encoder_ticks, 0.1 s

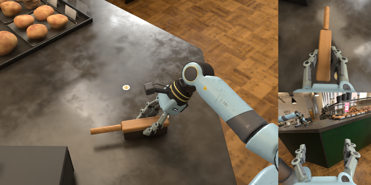R joints 17 35 50 -59 92 -100, 474 -356 75, 34 94 -7, 93 -35 -13, 104. L joints -5 39 106 4 -82 -112, 419 537 33, 33 52 -79, 84 -54 0, 35. Torso joints 623. Camera -24 981 826, 50 -48 -72, -70 -72 -1
2237,2450,2617,1373,3090,915,104,1991,2488,3256,2092,1111,770,35,623

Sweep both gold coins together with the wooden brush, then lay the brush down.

2238,2450,2615,1373,3091,914,104,2018,2486,3263,2104,1098,732,0,623
